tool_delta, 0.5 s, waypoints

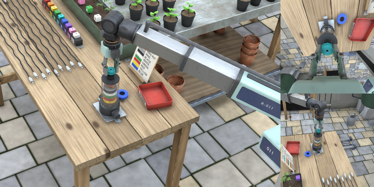R -33 1193 1470, 0 100 0, 90 0 43, 34. Base. Camera 1421, 5 67 75, 100 -7 0

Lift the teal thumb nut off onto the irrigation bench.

R494506475500500492466
